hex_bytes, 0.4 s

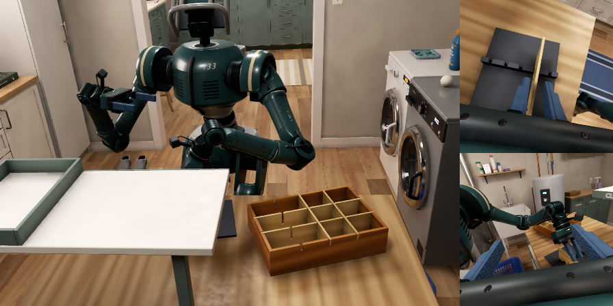R -310 456 1318, 92 7 -38, -38 -9 -92, 110. L -210 662 1135, -62 79 -4, -7 0 100, 22. Base. Camera 1632, -3 44 90, 100 7 0

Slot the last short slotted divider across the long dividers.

80080080080080080000070D800940800800800CC7800800800
